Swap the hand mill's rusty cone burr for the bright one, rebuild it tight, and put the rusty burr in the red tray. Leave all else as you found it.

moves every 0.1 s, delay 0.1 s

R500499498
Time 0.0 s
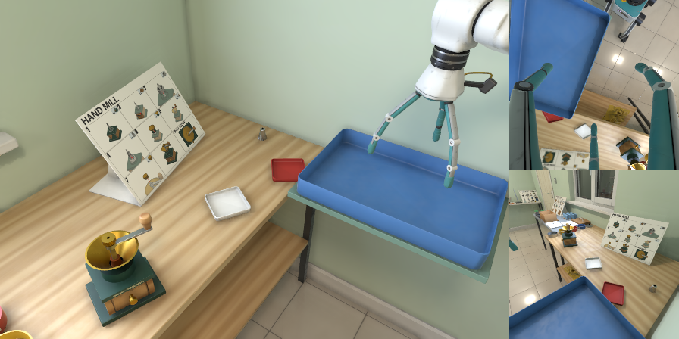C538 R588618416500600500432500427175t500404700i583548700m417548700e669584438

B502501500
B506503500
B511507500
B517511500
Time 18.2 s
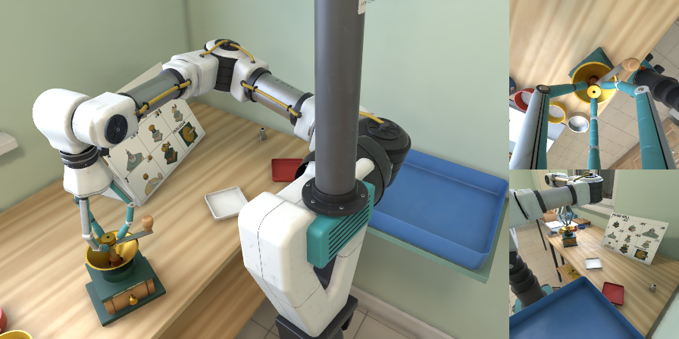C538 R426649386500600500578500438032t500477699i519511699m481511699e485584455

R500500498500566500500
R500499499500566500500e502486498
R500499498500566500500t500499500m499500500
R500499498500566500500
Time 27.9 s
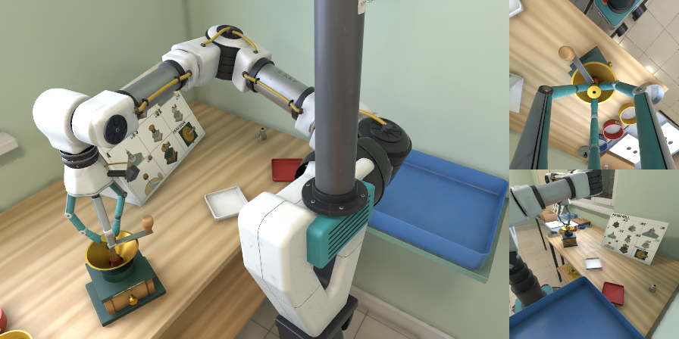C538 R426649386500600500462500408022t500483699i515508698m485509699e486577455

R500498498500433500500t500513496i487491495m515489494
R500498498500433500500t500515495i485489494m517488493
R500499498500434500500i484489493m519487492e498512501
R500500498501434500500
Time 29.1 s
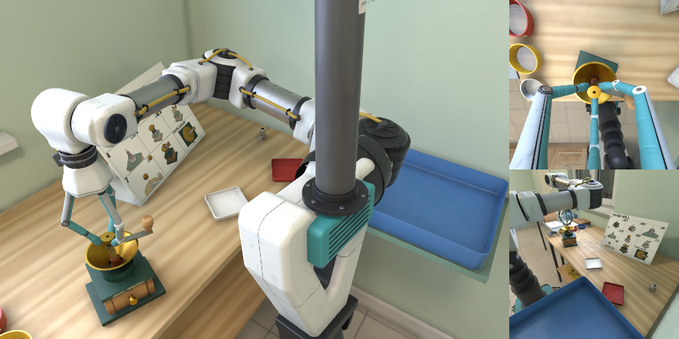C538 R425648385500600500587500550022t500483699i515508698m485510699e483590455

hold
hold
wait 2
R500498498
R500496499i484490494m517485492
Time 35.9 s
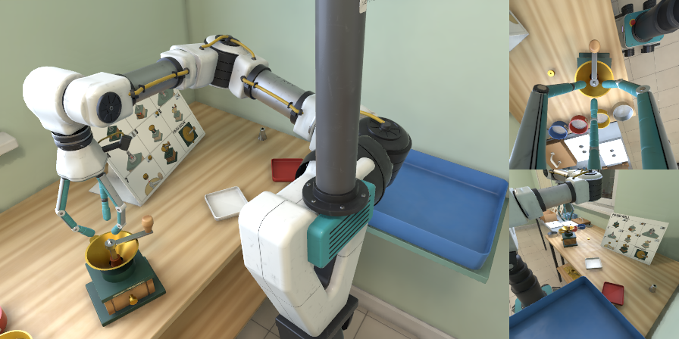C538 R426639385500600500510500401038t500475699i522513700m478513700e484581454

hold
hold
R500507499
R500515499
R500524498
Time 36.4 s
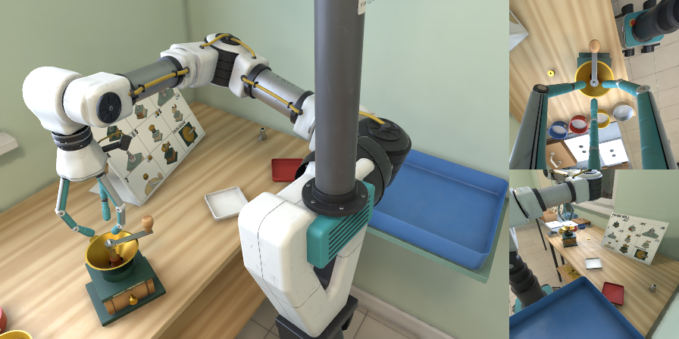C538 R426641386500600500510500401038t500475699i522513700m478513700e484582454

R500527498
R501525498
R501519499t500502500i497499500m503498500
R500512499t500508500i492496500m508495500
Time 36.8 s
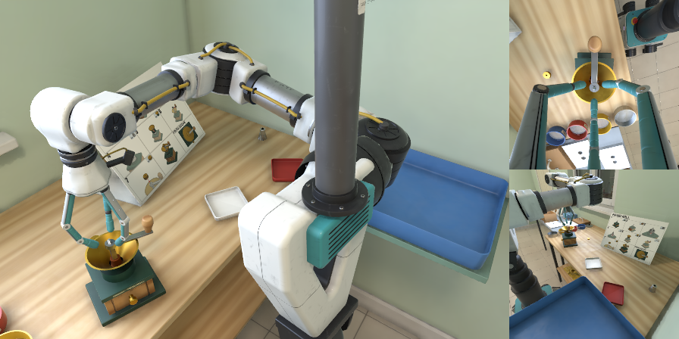C538 R426650386500600500510500401038t500475699i522513700m478513700e484587455

Rt500510500i495497500m505497500
R500501498t500504500i496497500m505497500
Rm502499499
Rt500504499i492495498m508495498
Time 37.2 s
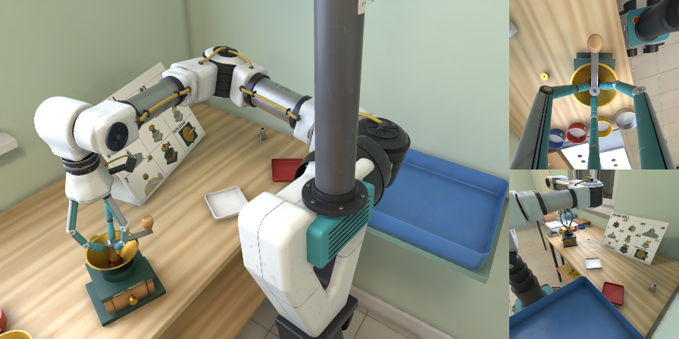C538 R425652386500600500510500401023t500483699i516509700m484509700e484588455

Rt500502500i498499500m502499500
Rt500503499i495497498m505497498
Rt500508497i487493495m513493495
Rt500514494i480489491m520489491
Rt500514495i480489491m520489491
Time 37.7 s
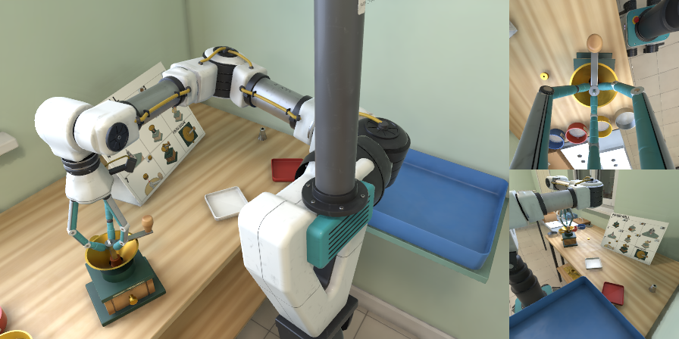C538 R426652386500600500510500401017t500485698i513507699m487507699e484588455

R500494499
R500488498
R500482498
R500480498i480489492
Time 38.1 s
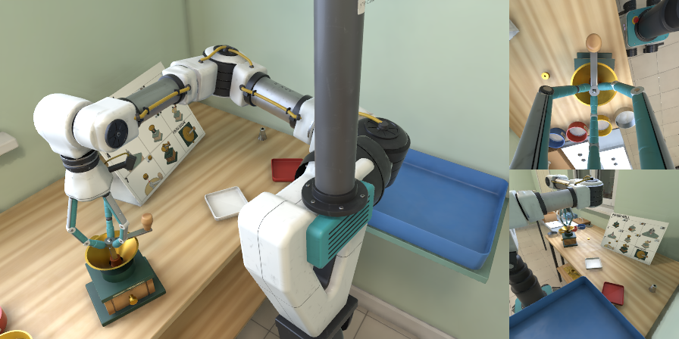C538 R425650386500600500510500401016t500486698i513507699m488507698e484588455

R500485499500500500500
hold
hold
hold
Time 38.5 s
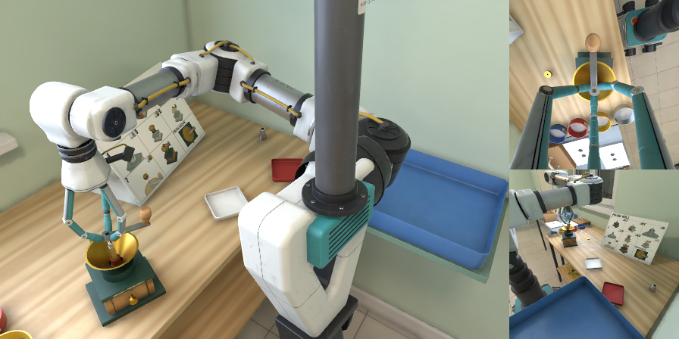C538 R425646386500600500510500401016t500486698i514507699m488507698e484585455

R499494507i479490492m519490493
R496492517
R493499533e514501515
R490512545e518509520
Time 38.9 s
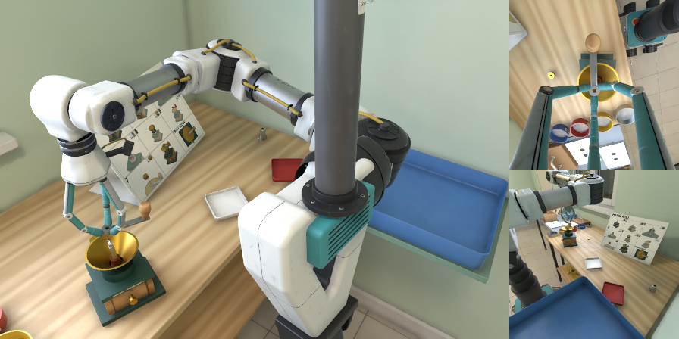C538 R425644390500600500510500401016t500486698i513507699m488507698e486585456

R489526551e520517522
R489534551
R491541547
R491546543501501500500
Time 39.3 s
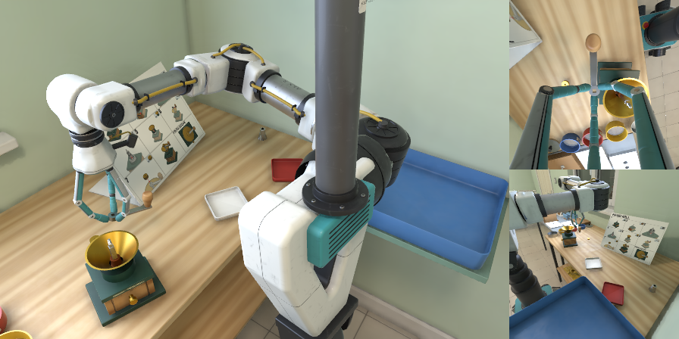C538 R421654408500600499510499401016t500486698i513507699m488507698e492589463

R491549540t500512496i478490491
R491550539
R492549538
R493547536e511524507
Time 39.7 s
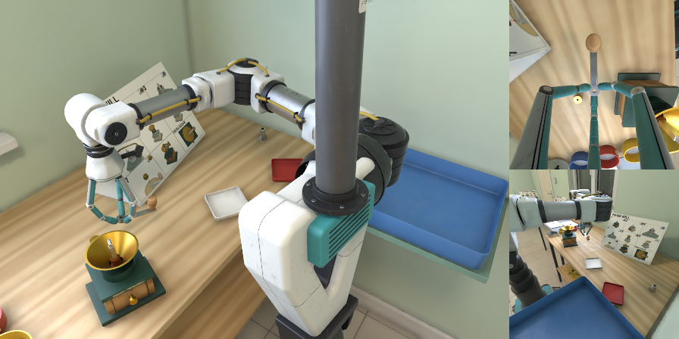C538 R417672423501600500509499400016t500486698i513507699m488507698e497600468

R495541527e507520504
R496534516e504518501
R498527506e502514500
R500521501
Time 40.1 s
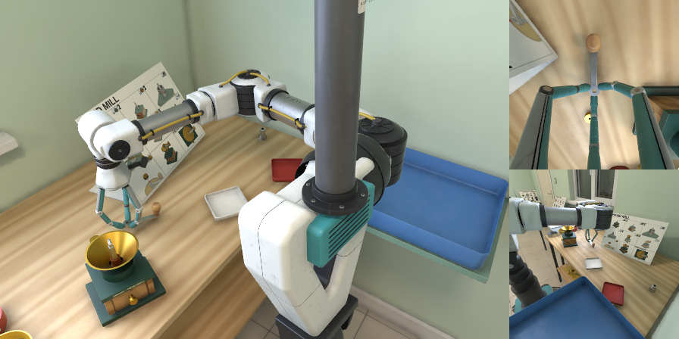C538 R415688433500600500509500400016t500486698i513507699m488507698e500609469

R500512499
hold
Rm521490491
hold
hold
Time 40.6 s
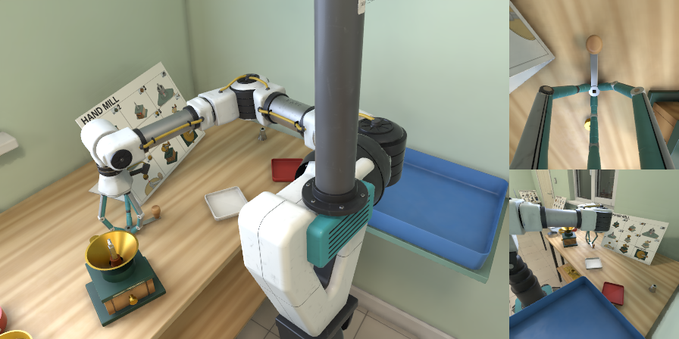C538 R415691433500600500509500400016t500486698i513507699m487507699e500611469

Rt500506498i489495496m511495496
Rt500499500i500500501m500499500
Ri501500500m499500500
Rt500499500i501501500m499501500
Rt500498500i501501499m499501500
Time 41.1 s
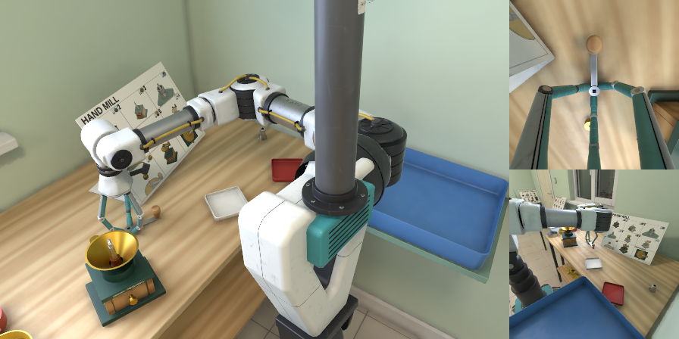C538 R415691433500600500509500400020t500484698i515508700m485508699e500611469

Rt500497500i502501500m498501500
Rt500493501i506504500m494504500
Rt500494501i506504500m494504500
Rt500495501
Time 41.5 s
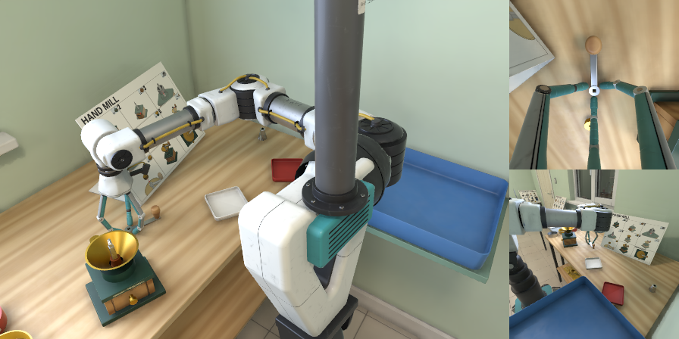C538 R415691433500600500509500400030t500479699i519511699m481511700e500611469

R500496499i502501500m498501500
R500487499
R500477499t500499500
R500468499
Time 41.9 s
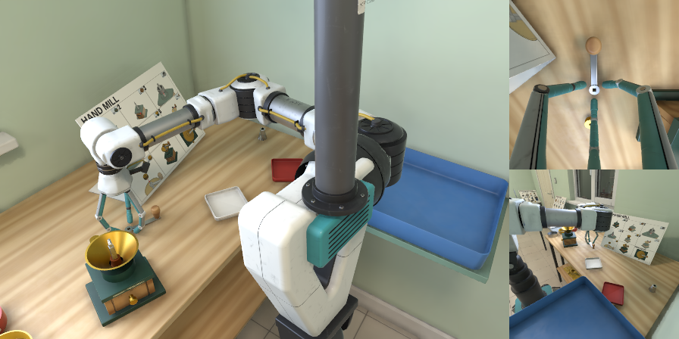C538 R415689433500600500509500400037t500475699i521513699m478513700e500610469

R500463499
R501461498
R500458497t500496500i504502500m496502500
R502456492t500490500i509505500m491505500e499476499
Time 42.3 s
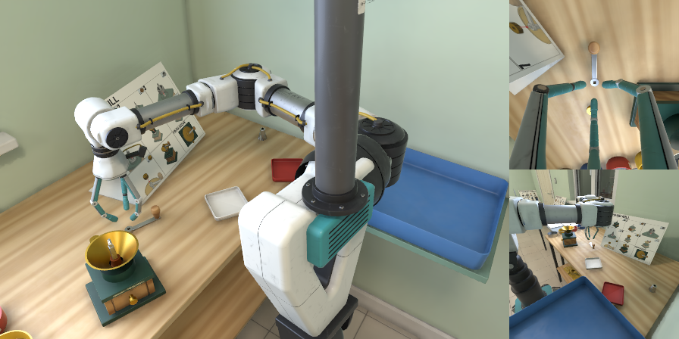C538 R416676433500600500509500400038t500475699i522513699m478513700e500604470

R503452486t500485500i513507500m487507500e498473498
R505452475500500500500t500484500i515508500m486508500e496474496
R507454467t500483500i515509500m485509500e492476493
R508458460t500483500i515509500m485509500
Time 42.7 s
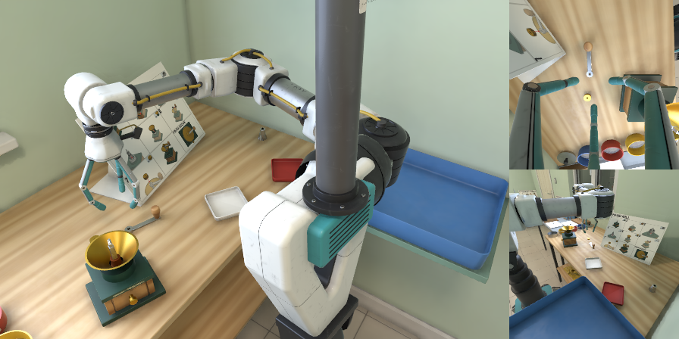C538 R417658426499600500509500400079t500453699i540523699m461523700e498593469

R509461456t500483500i515509500m485509500
R510467451t500484500i515509500m485509500
R511473449t500485500i514508500m486508500
R511480445
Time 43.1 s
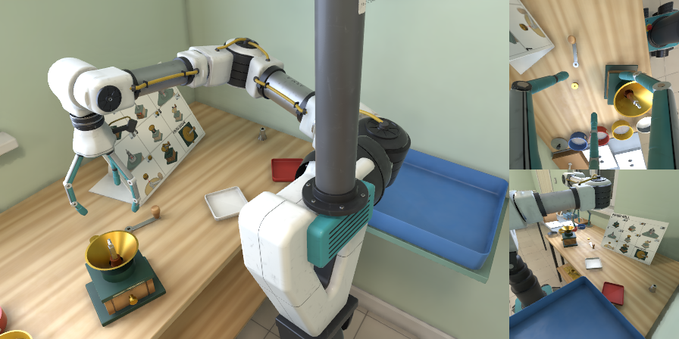C538 R420645409499600500509500400124t500431699i559534700m441534700e493586464

R512485444e483487481
R511487446e483487480
R510491453
R507502467
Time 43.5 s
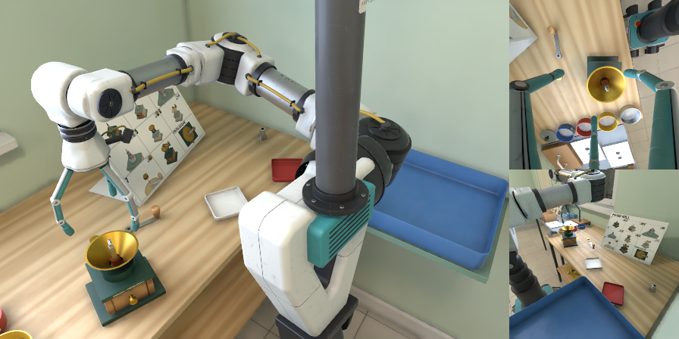C538 R424641392499600501509501400133t500427699i563536699m437536700e488581458

R504509481499499500500
R502509492
hold
hold
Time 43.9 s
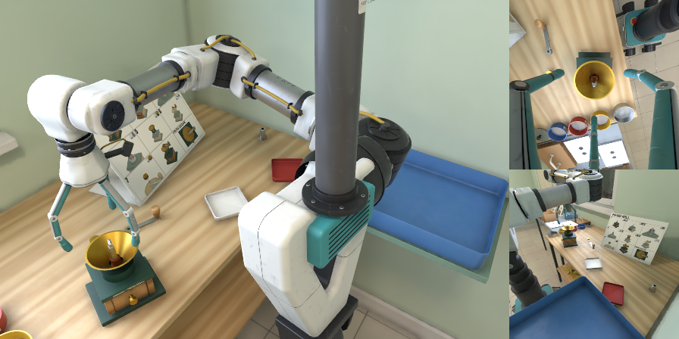C538 R426643386500600500510500400133t500427699i563537699m437536700e485582455

hold
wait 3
R500509499
R499520499501500499500
R499534499
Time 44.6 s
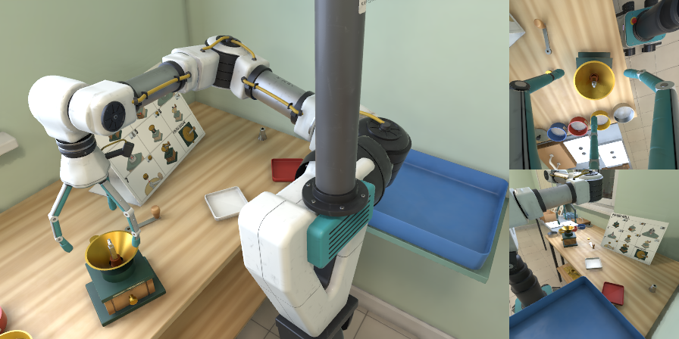C538 R426644386500600500510500401133t500427699i563537699m437536700e485583455

R499542498t500503500i497498500m501499500
R500546498t500509500i493496500m506496500
R501545499t500512500i489494500m509495500
R501537499t500512500i489494500m510495500e501519503
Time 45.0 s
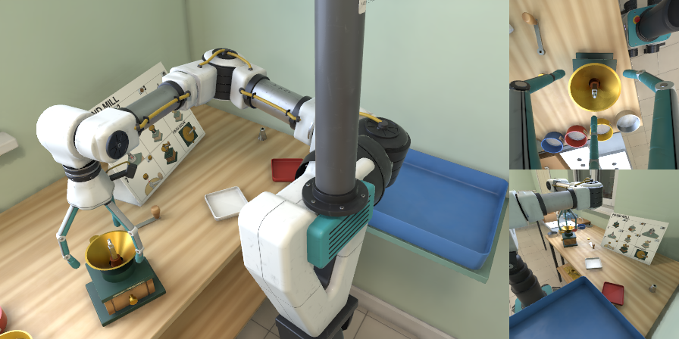C538 R425660386501600500510500401122t500433699i558534699m441534700e484593456

R501528499t500512500i489494500m510495500
R500515499t500512500i489494500m510494500
R500507499t500512500i490494500m510494500
Rt500512500i490494500m510494500
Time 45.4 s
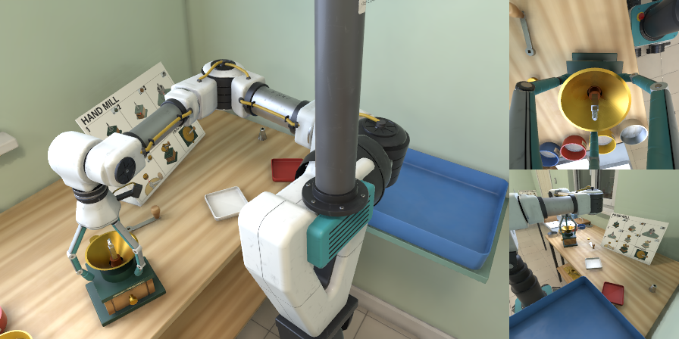C538 R425670386501600500510500401090t500450699i544526699m454527700e484597456

R500500498t500505500i491494500m510494500
Rt500505500i496497500m504497500
Rt500504500i501500500m505497500
Ri495497499m505497499
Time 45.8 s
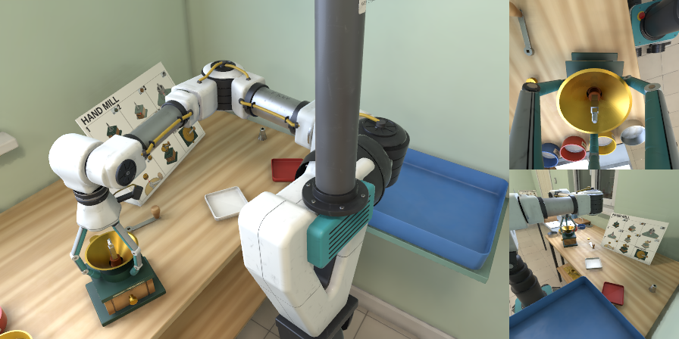C538 R425670386500600500510500401072t500458699i536521699m462521700e484597456

Rt500510498i486492497m514493497
Rt500516497i477487495m521488495
Rt500517497i477487495m522488495
hold
Rt500515497
R500499499
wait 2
R500488499
R500475499
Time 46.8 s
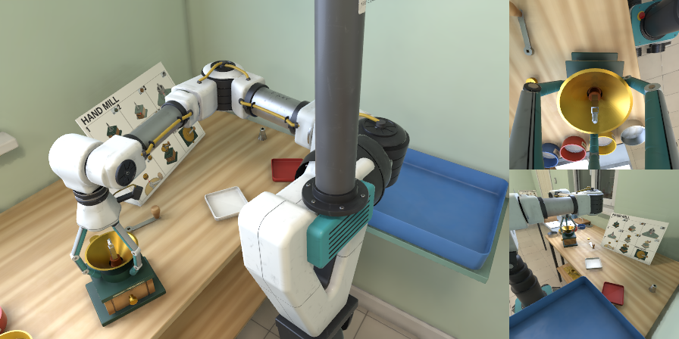C538 R425670386501600500510500401068t500461699i535520699m464521699e484596456

R500460498
R500451498
R500445498
R502446501
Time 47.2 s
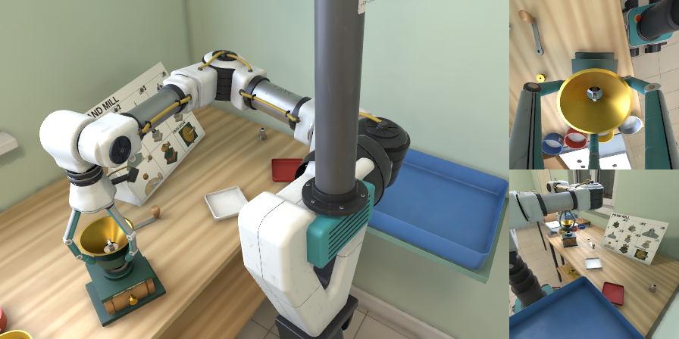C538 R425654386500600500510500400068t500461699i535520699m464521699e484588455

R511457510e513477509
R521472522e523484520
R530495532
R534515537
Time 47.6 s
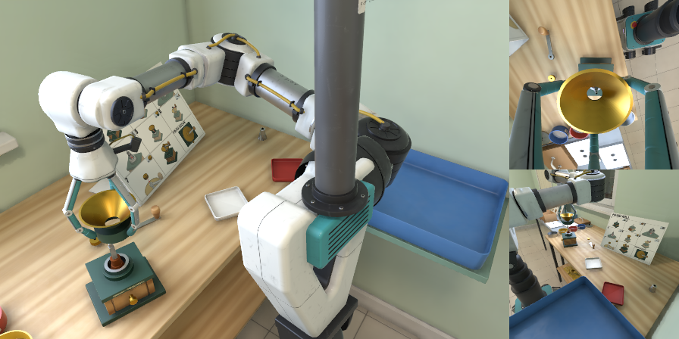C538 R430642391500600500510500400068t500461699i535520699m464521699e488582458

R533533536
R531542533
R529546530
R528547529
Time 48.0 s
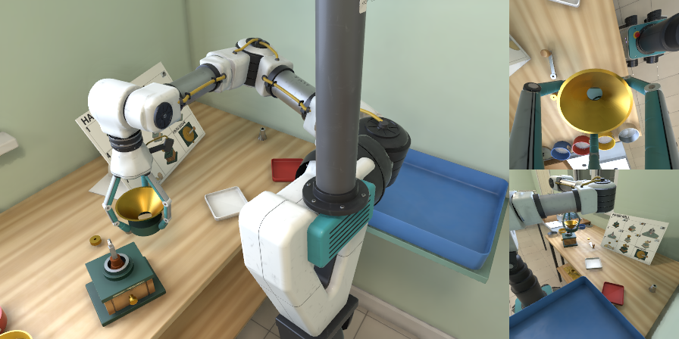C538 R443657406500600500510500401068t500461699i535520699m464521699e505592473

R528546529i477487495m522489495
R528546529
R528545528e542526519
R526544526e540524515
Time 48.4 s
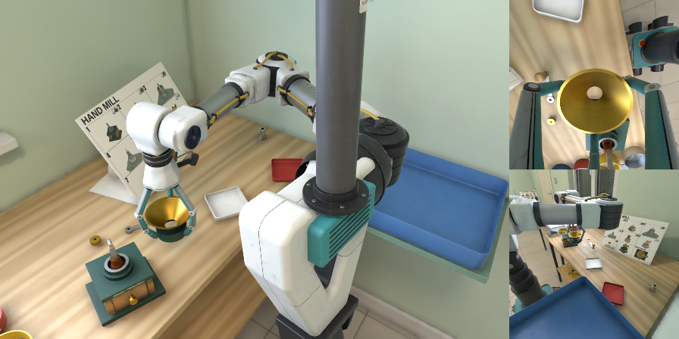C538 R453674417500600500510500401068t500461699i535520699m465521699e519603481

R519539519e530521510
R511533510
R504525504
R501519501
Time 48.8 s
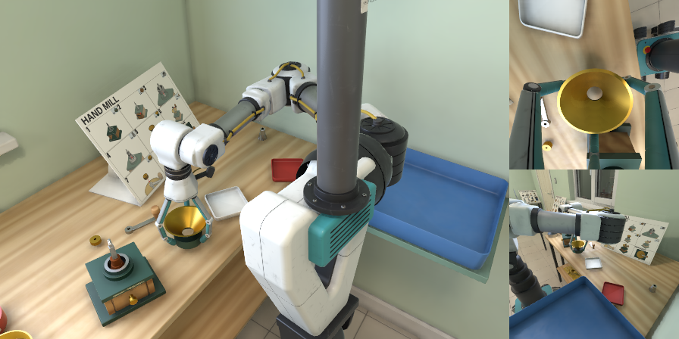C538 R458688422501600500510500401068t500461699i535520699m465521699e526610483

R500511499
hold
hold
Ri477488495
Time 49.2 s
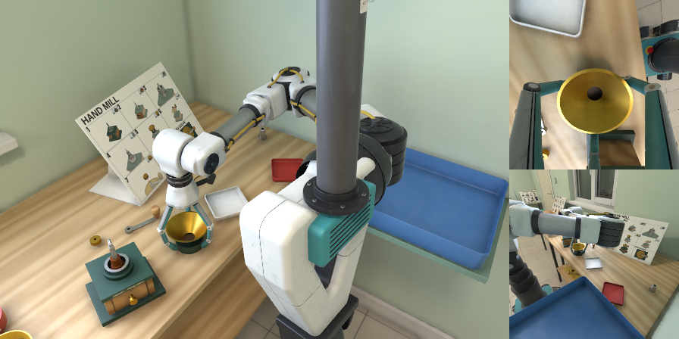C538 R458691422500600500510500401068t500461699i535520699m465521699e526612483

hold
R500499499t500511498i482491497m517491497
Rt500504499i494497499m506497499
Rt500499500i501500500m499500500
Rt500499500m499501500
Rt500498500i501501500m499501500
Rt500498500i502501500m498501500
Rt500494500i505503500m495502500
Rt500489500i509505500m491505500
Rt500485500i513507500m487507500
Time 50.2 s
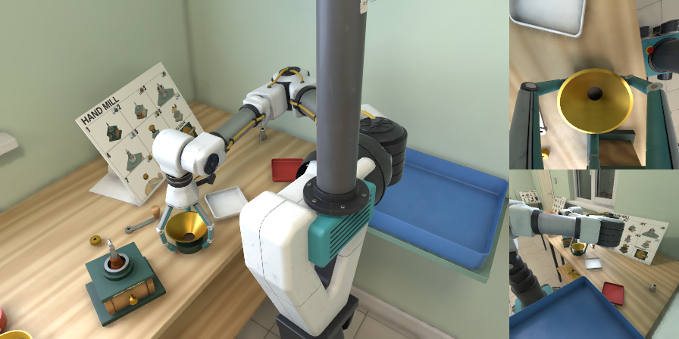C538 R458691422500600500510500401080t500455699i541523699m460524699e526612483

Rt500483500i514508500m485508500
Rt500483501i515509500m485508500
Rt500488501
hold
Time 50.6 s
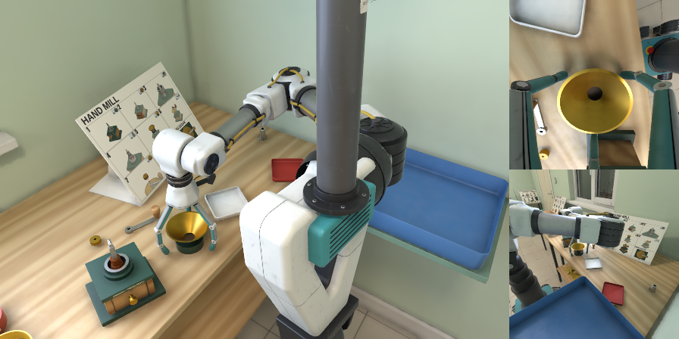C538 R458691422500600500510500401122t500432700i559534699m441534700e527612483

Rm498501500
R500496499
R500489499
R500480499
R500472498
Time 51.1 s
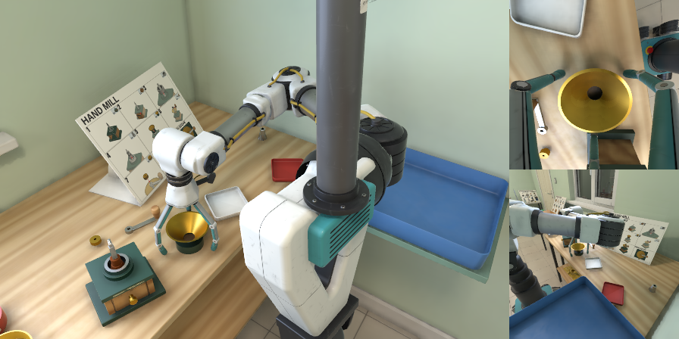C538 R458689423500600500510500401129t500429700i561536699m438536700e527611483

R500468498
R500466498
R499463497t500503500i496497501m503498500
R495458492t500509500i491494501m508495500
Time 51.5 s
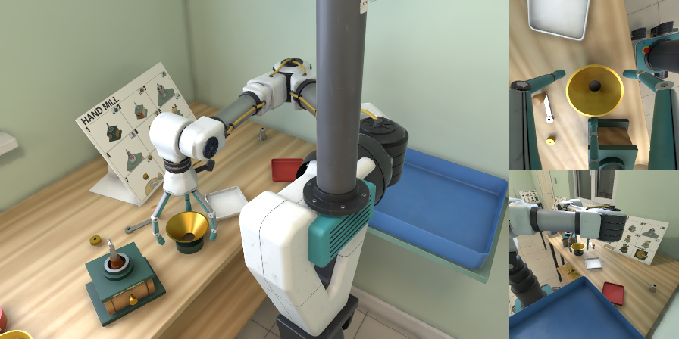C538 R458679422500600500510500400129t500429700i561536699m438536700e526605483

R489455486500500500500t500511500i489494500m510494500e485472495
R480455477t500511500i491495500m510494500e474471490
R474457471t500511500i490495500m510494500e465472484
R472459467t500511500i490494500m510494500
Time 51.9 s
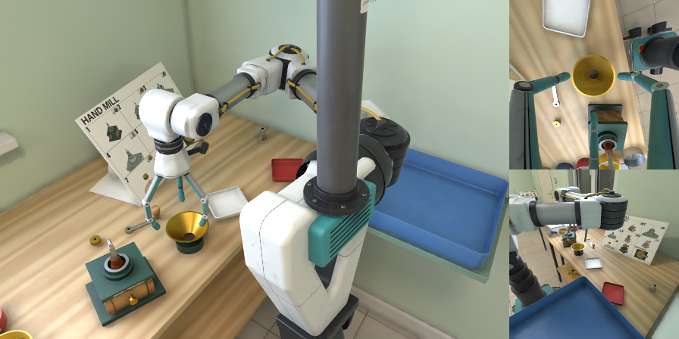C538 R455664418500600500510500400105t500441700i550529700m449529700e521595481

R470460466t500511500i490494500m510494500
R469463464t500512500i490494500m510494500
R467468461t500512500i490494500m511494500
R465474459t500512500i489494500m511494500
